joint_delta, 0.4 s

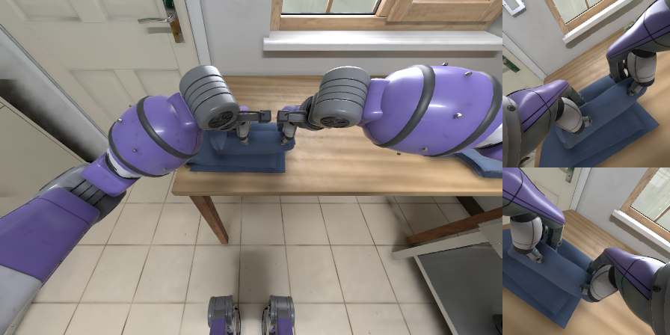R joints 111 48 -86 122 48 -73 76, 518 -90 873, 0 11 -99, 100 9 1, 1, tips 17 43 122, 22 60 125, 3 59 125, -12 54 122. L joints 83 25 -53 118 31 -98 61, 515 16 876, 0 -11 -99, -100 9 -1, 0, tips 17 -44 122, 21 -60 125, 5 -59 125, -13 -55 122. Torso joints 344. Base. Head 0 54. Camera 183 0 1213, 58 0 -81, 0 -100 0

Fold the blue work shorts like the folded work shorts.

R468508487517458508519499t501522489i498483493m501493496r500500499 L465509482511470521509499t501481491i499517493m499507498r500500500
